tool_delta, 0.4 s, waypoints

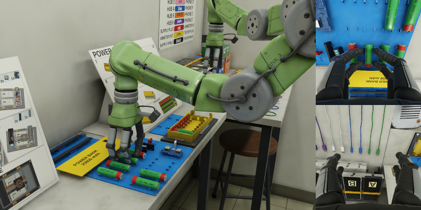R 233 276 1338, 0 100 0, -32 0 -95, 126, tips 18 -74 147, 18 74 147, -18 74 147, -18 -75 146. L -72 399 784, 0 100 0, -41 0 -91, 23, tips 19 19 147, 18 -19 147, -18 -20 146, -18 19 146. Base. Camera 420, 1 31 95, 100 -3 0

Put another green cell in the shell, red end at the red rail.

R500500500t500500500i500500500m500500500r500500500 L500500504500500500496t500497500i500503500m500502500r500498500
